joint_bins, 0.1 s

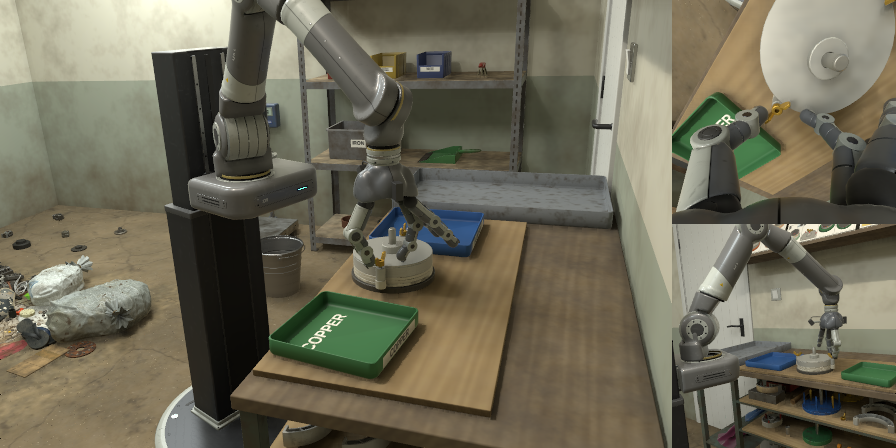R joints 23 26 15 103 -24 61 -83, 582 -98 97, 0 1 -100, 47 88 0, 43, tips 0 -34 176, 30 125 157, 0 32 178, -30 125 157. Torso joints 730. Base. Camera 1227 -912 523, -65 69 -33, 74 67 -5

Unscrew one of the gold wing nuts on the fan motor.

132 128 129 128 131 126 125 59 128 129 128 128 128 128 128 123 128 128 128 128 128 128 128 128
